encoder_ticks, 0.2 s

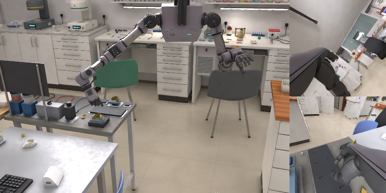R joints 10 51 57 86 -80 -49, 360 -570 69, -34 29 -90, 88 44 -19, 13, tips 15 27 124, 22 66 126, 5 44 74, -11 40 66, -27 38 59. L joints 0 18 125 0 -35 0, 559 338 376, 80 19 -57, -60 25 -76, 96, tips 15 12 123, 26 -105 124, 5 -106 125, -16 -106 122, -40 -102 103. Torso joints 719. Base. Camera 2237 -117 958, -91 -7 -40, -6 100 -3
2160,2631,2700,3027,1140,1495,13,15,27,124,22,66,126,5,44,74,-11,40,66,-27,38,59,2048,2251,3471,2049,1649,2044,96,15,12,123,26,-105,124,5,-106,125,-16,-106,122,-40,-102,103,719,0,0,2048

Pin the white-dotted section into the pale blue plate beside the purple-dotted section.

2106,2651,2750,3033,1249,1595,13,16,27,124,22,66,126,5,43,74,-11,40,66,-27,38,59,2048,2251,3471,2048,1648,2043,96,15,12,123,26,-105,124,5,-106,125,-16,-106,122,-40,-102,103,719,0,0,2048
